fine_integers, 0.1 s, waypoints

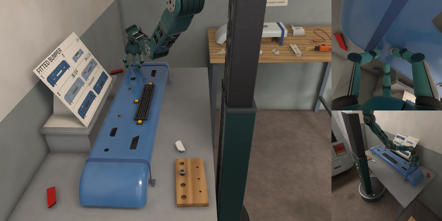R 396 -501 136, 14 -6 -99, -10 99 -8, 34, tips 0 -25 153, 21 12 151, -22 13 153. Base. Camera 42 989 845, 10 -82 -56, -99 -9 -6
39628,-50105,13646,-1617,30034,-1040,3368,0,-2537,15268,2088,1206,15109,-2246,1297,15251,0,0,0

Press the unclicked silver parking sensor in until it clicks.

39751,-50169,12578,-1620,30077,-1018,3526,0,-2544,15267,2302,1283,15308,-2334,1359,15248,-52,0,8
